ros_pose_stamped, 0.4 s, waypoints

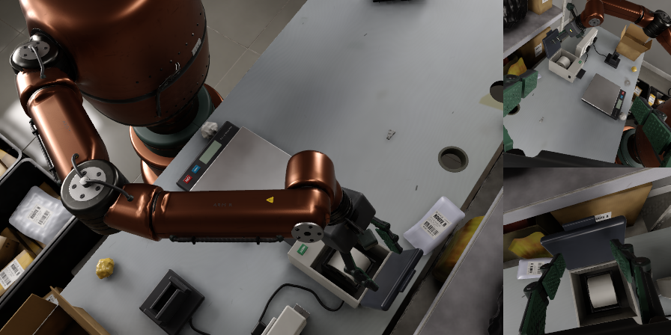R 863 -150 996, 59 0 -81, 0 -100 0, 75. L 577 257 1326, 20 -79 -58, -95 -29 6, 138. Camera 861 -358 1877, -33 24 -91, 79 60 -13
right_pose: {position: {x: 0.8635, y: -0.1500, z: 0.9963}, orientation: {x: -0.950, y: 0.001, z: -0.311, w: 0.002}}
right_gripper: {position: 0.0745}
left_pose: {position: {x: 0.5773, y: 0.2568, z: 1.3256}, orientation: {x: 0.723, y: -0.518, z: 0.352, w: 0.293}}
left_gripper: {position: 0.1380}

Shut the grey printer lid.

right_pose: {position: {x: 0.9376, y: -0.1500, z: 1.0182}, orientation: {x: -0.949, y: 0.000, z: -0.315, w: -0.001}}
left_pose: {position: {x: 0.5773, y: 0.2572, z: 1.3256}, orientation: {x: 0.722, y: -0.518, z: 0.352, w: 0.293}}
